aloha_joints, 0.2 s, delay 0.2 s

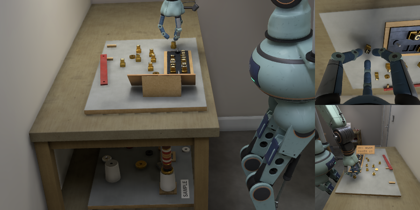R joints 26 28 117 4 30 -86, 389 -195 73, 1 0 -100, 55 83 0, 28, tips 0 -22 147, 19 11 146, -19 11 147. Torso joints 316. Base. Camera 390 1538 722, 4 -87 -49, -100 -2 -4
[0.460, 0.487, 2.046, 0.072, 0.526, -1.509, 0.20, 0.000, -0.022, 0.147, 0.019, 0.011, 0.146, -0.019, 0.011, 0.147, 0.316, 0.000, 0.000, 0.000]

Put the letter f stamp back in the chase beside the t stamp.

[0.459, 0.490, 2.048, 0.073, 0.521, -1.526, 0.20, 0.000, -0.022, 0.147, 0.019, 0.011, 0.146, -0.019, 0.011, 0.147, 0.316, 0.000, 0.000, 0.000]
